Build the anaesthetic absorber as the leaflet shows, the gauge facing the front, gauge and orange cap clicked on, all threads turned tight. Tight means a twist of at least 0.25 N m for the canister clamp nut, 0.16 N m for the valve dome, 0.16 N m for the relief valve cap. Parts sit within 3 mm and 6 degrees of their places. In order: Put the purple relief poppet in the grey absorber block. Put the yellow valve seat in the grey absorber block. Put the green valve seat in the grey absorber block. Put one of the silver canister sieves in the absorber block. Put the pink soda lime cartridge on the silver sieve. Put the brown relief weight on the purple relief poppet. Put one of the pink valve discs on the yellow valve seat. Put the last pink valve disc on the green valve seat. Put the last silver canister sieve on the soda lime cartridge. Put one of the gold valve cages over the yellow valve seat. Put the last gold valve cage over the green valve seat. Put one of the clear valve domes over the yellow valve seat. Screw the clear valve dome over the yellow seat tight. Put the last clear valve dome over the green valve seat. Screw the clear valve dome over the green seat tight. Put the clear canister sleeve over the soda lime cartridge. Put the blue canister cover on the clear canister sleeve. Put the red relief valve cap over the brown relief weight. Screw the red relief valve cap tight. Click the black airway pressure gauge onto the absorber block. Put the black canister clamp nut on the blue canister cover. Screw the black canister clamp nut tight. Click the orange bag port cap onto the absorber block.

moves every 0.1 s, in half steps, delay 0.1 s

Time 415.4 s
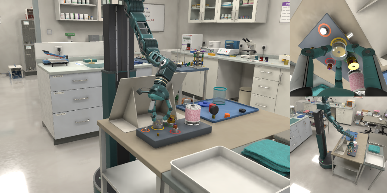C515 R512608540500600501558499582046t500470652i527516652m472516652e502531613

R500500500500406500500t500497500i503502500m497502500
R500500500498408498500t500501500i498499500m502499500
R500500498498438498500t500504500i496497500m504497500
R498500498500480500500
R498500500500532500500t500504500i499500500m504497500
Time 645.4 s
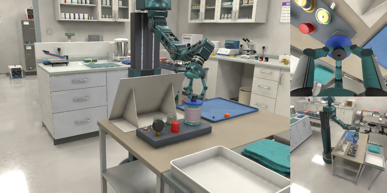C515 R556585555500600500583499555034t500475651i522513651m477513651e546539626

R502498500498520502500i493495497
Ri493495496m506496497
Rt500505498i493495497m506496497
Rt500504498i494495497m505496498
Rt500505498i494495497m505496498
Rt500502499i497497499m503498499
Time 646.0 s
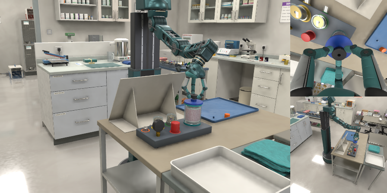C515 R556585555499600500591501541034t500475651i522513651m478513651e548533623

R502500498500500498500t500500501i500500499m500500499
R502500498500476498500t500499500i501500500m499501500
R502500498500440500500t500498500i501501500m498501500
R500502500500412500500i501500500
R498500502500398500500
R498500502500390500500
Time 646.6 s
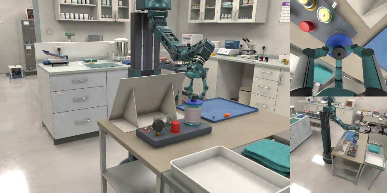C515 R557585555500600500570500572038t500473652i524514651m476514651e545542627

R496500500500388500500
R496502498500402500500t500498501i502501501m501499501
R498500498500444500500m502499501
R498500500500494500500t500501500i499499500m502499500
R498500502500552500500t500505498i494496498m506497497
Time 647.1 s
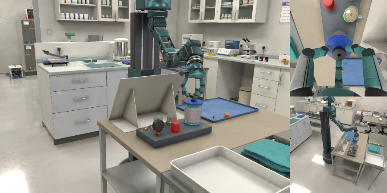C515 R556585555500600500492500600041t500471652i526515652m475514652e537551631

R500502502500594500500t500508497i489494496m510494495
R500500498500610500500t500507498
R500500498500612502500t500507498i493496497m509495497
R500500498500608502500
R500500498500598500500t500504499i494497498m506496498
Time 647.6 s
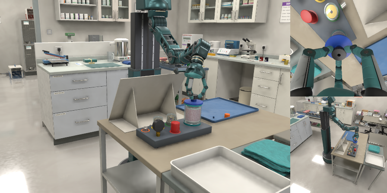C515 R556585555500600500563500577034t500475651i522513651m478513651e544544628

R498498500500562500500t500501499i498499499m502499499
R500498500500516502500t500499500i501500500m499500500
R500500498500464500500t500498500m499501500
R500500500500426498500i501500500m499501500
R498500502500404500500
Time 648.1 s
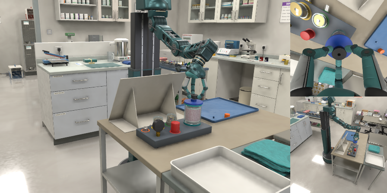C515 R556585555500600500586500551036t500474651i524514651m477513651e547535624

R500500500500394500500
R500502500500390500500
R498502500500388500500t500498501i502501501m498501501
R498500500498416500500t500502501i497498501m502499501
R498498500498462498500i493496501m498501501
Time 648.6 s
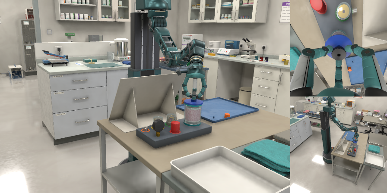C515 R556585555499600501508499600039t500473651i524514651m476514652e539551631

R500500500500518498500t500504500i497498500
R500502500502572500500t500504500i501501500
R504502500502604500500t500504501
R504500500500614500500t500501500i497498499m503498499
R502500502500610502500t500504498i492495498m507496498
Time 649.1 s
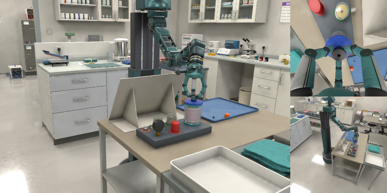C515 R556585555501600500535499594038t500476653i524514653m474515653e541548630

R500500502500606502500t500507496i487492495m511494496
R500498502500586502500t500505498i493496497m505497498
R500498500500546502500t500500501i501500500m497502501
R502498500500496502500t500499501i503501500m495503501
R502498500500448500500t500498501i503502500m495503501
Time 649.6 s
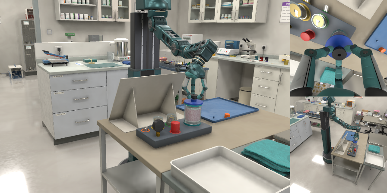C515 R556585555500600500591500541035t500475653i523513653m478513651e548532623

R500500502500416500500t500498500i503502500m495503501
R498502502500400500500t500497500i503502500m496502500
R498502500500392500500t500494499
R498500500500388500500t500496499i500500499m499500500
R496500500500396500500t500506499i497498500m503498500
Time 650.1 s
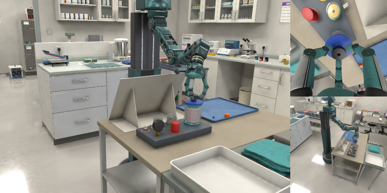C515 R556585555500600500540500592046t500471653i527516653m471517652e542548630

R498500498500434500500t500506500i492495500m508496500
R498500498500482500500i491495500m510494500
R500500500500542500500t500505500i495497500m509495500
R500500502500588500500t500502499i498499499m502499499
R502502500500608500500t500505498i494496497m506497497
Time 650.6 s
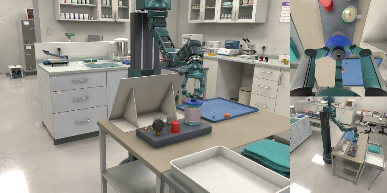C515 R556585555500600500504500600035t500475653i522513653m476514654e538551631

R502502498500612500500t500509496i489494495m510494495
R500500498500610502500t500510496i489493495m511494495
R500500498500604502500t500508497i491494496m508495496
R500498496500570502500t500503499i496498499m503498499
Rt500499500i501500500m499500500
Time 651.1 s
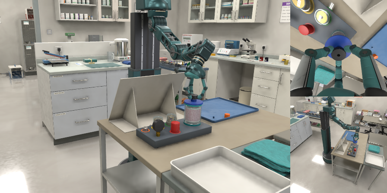C515 R556585555500600500585499552033t500476652i522512652m477513652e547536625

R500498496500474500500t500498500i501501500m499501500
R500500498500432500500t500498500i501501500m498501500
R498502500500408500500t500497500i501500499m497502500
R498500500500396500500t500496500i502501499m496502500
R500500502500390500500m498501500
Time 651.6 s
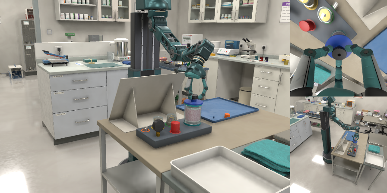C515 R556585555500600500567500574039t500473653i524514653m475514652e545543627

R500500502500388498500t500497500
R500500500498408498500t500505500i496498500m505497500
R498500498498452500500i492496500m509495500
R500502500500506500500i494497500
R500502502502562500500t500505500i496498500m501500500
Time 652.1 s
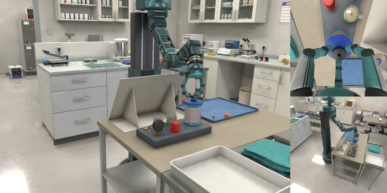C515 R556585555500600499492501600037t500474653i523514652m476514653e537552631

R500502502502598500500t500503499i497498499m504498498
R502500498500612500500t500506498i493496497m507496497
R502500498500612502500t500509496i489494495m512493495
R502500498500608502500t500509496i488493494m513493494
R502498498500592502500t500506498i492495497m508495497
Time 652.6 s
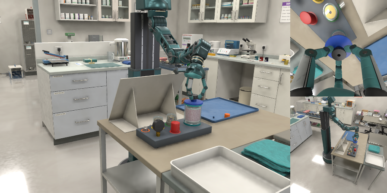C515 R556585555501600501566499575033t500476653i522513653m478513653e544543628

R502498498500552502500t500501500i498499500m501499500
R502498498500508500500t500499500i501501500m499501500
R502498498500458500500t500498500i501501500m498501500
R502500498500422500500t500498500i502501500m498501500
R500502500500400500500t500498500i502501500m497502500
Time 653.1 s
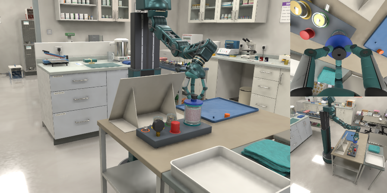C515 R556585555500600500585500553037t500474653i524514653m477513653e547536625

R498500502500392500500t500495500i504502500m496502500
R496500502500388500500t500496500i503502499
R496500500500390500500t500503500i497498499m502499500
R498500498498426498500t500506500i495497500m505497500
Ri492495500
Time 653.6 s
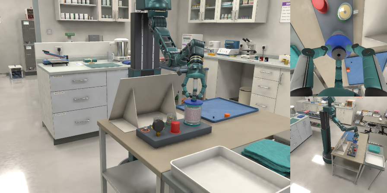C515 R556585555499600500505500600044t500470653i527515653m473515653e539551631

R500502500500532500500t500506500i495497500m501500500
R500502502502582500500t500502499i498499499m503498499
R500502500502606500500t500505498i495497497m508495497
R500502500500612500500t500508496i490494495m512493495
R500500500500610502500t500509496i488493495m512493495
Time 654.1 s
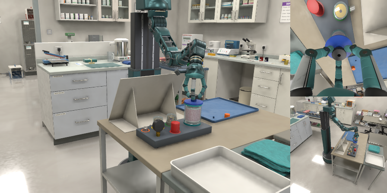C515 R556585555501600501539499592035t500476653i522513653m476514653e541548630

R502498500500604502500
R500498500500576502500
R502498500500536502500m510494496
Rt500507498i490494496m509495497
Rt500505498i492495496m507496497
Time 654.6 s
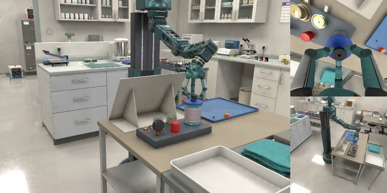C515 R556585555500600500591500541033t500477652i522513652m478513652e548532623

Rt500506498
Rt500503499i496497499m503498499
Rt500500499i499500500m501500500
R502498500500476498500t500499500i501500500m499500500
R502500500500440498500t500499500i501501500m498501500
R500500500500412500500t500498500i501501500m498501500
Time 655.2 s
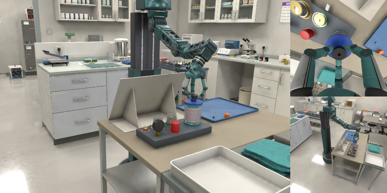C515 R556585555500600500585500552036t500475652i524514653m477513653e547534624

R498500502500398500500t500497500i502501500m497502500
R498500500500390500500t500496500i503502500
R496502500500388500500i502501499
R496500500498402500500t500504500i495497499m504497500
R498500500498444500500i495497500
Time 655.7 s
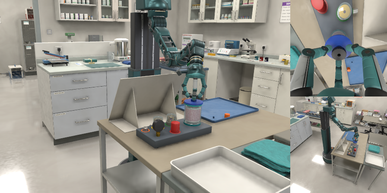C515 R556585555500600500507500600044t500471653i527515653m474515653e540550631

R500500500500494498500t500505500m505497500
R500502500502552500500t500505500i496498500m500500499
R500502500502594500500t500502499i496498498m505497498
R502500500500610500500t500506497i492496496m509495496
R502500500500612502500t500508496i488493494m514492494
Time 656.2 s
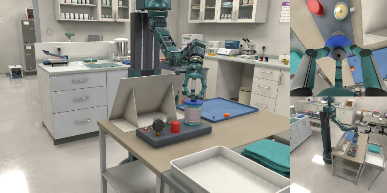C515 R556585555501600501536499593035t500476653i523513653m476514653e540549630

R502500498500608502500m513493495
R500498498498598502500t500506498i492495497m509495497
R502498498498562502500t500502499i497498499m503498499
R502498498500518502500t500499500i501500500m499500500
R502498498500466500500t500498500i501501500m498501500
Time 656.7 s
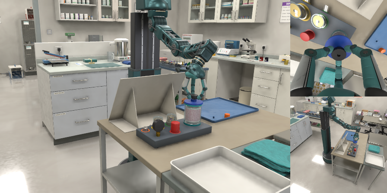C515 R556585555500600500591500542035t500476652i523513653m477513652e547534624

R500500498500428500500t500498500i501501500m498501500
R500500500500404500500t500498500i501501500m497502500
R500500500500394500500t500497500i503501500m497502500
R500500500500388500500t500497500m498501500
R498502500500388500500t500499500i499499500m501500500
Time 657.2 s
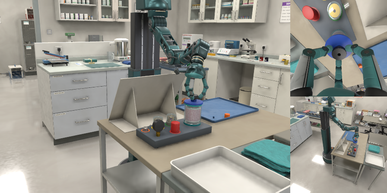C515 R556585555500600500538500592042t500472652i526515653m474515652e543547629

R498500500500416500500t500505500i495497500m506497500
R498500500500462500500t500505500m509495500
R498500500500520500500t500505500i495497500m504497500
R498502502500574500500t500502500i499499499m500500499
R498502500500604500500t500503499i495497498m505497498
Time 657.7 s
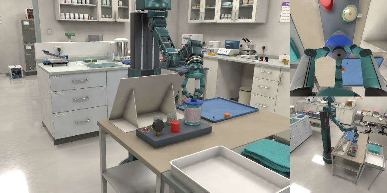C515 R556585555500600500506500600035t500475653i523513653m477513653e538551631

R500502500500612500500t500507497i492495496m510494496
R502500498500610500500t500509496i488493494m513492494
R502498498500606502500i488493495
R500498498500584502500t500504499i493496498m507496498
R500498498500544502500t500500501i499500500m500500501
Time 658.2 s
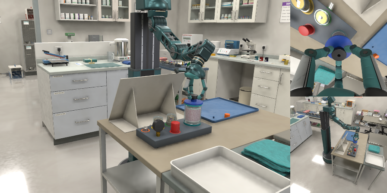C515 R556586555500600500586500551033t500476652i522513652m478513652e546538626

R502498498500496500500t500498500i501500500m499501500
R502498498500448500500t500498500i501501500m498501500
R500500498500416500500t500498499i502501499m498501499
R500502500500400500500t500498500i502501500m497502500
R500500502500392500500t500496500i503502500m497502500
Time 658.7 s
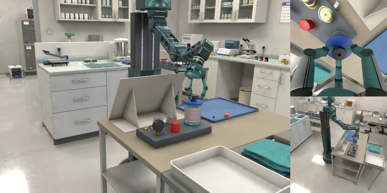C515 R556585555500600500565500576038t500473652i525514653m476514653e545541627

R500500502500388500500t500497500
R498500500500394500500t500503500i497498500m503498500
R498500498500434500500t500505500i495497500m505497500
R498500498500484500500
R500500500500542500500t500505500i495497500m501500500
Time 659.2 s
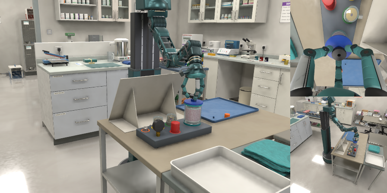C515 R556585555500600500492500600037t500474652i524514653m476514653e538552631

R498502502500588500500t500502500i498499499m502499499
R500502500500608500500t500503499i495497498m506496498
R500502500500612500500t500507497i491495496m510494496
R502500500500610500500t500509496i488493495m513493495
R502500500500602502500t500507497i490494496m510494496
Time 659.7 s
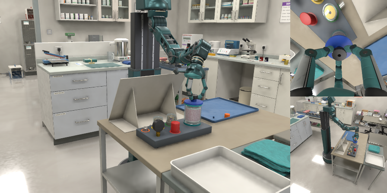C515 R556585555501600500560499580034t500476653i522513653m477513653e544545628

R502498500500568502500t500503499i496498498m504498498
Rt500499500i501500500m499501500
R502498500500476500500t500498500i501501500m498501500
R502498500500434500500t500498500i502501500m498501500
R502502502500408500500t500497500m497502500
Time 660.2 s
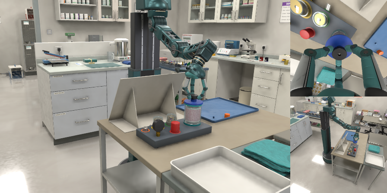C515 R556585555500600500584500554037t500475652i524514653m477514653e547535624

R500502500500396500500t500495500i504502500m496502500
R498500500500390500500
R496500500500388500500i502501500m499501500
R496500500500408500500t500505500i495497500m505497500
R496500498500452500500t500509500i492495500m509495500
